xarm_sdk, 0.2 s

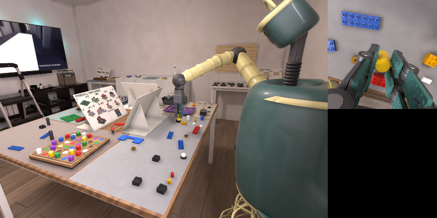R 598 -241 134, 0 0 -100, 19 -98 1, 22. Base. Camera 129 733 520, 49 -82 -30, -86 -51 -3
arm.set_servo_cartesian([598.5, -241.3, 133.6, 179.7, -0.1, 11.2])
arm.set_gripper_position(163)
base.move(0.0, 0.0, 0.0)

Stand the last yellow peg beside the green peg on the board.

arm.set_servo_cartesian([612.1, -183.0, 133.3, 180.3, -0.4, 11.1])
arm.set_gripper_position(121)
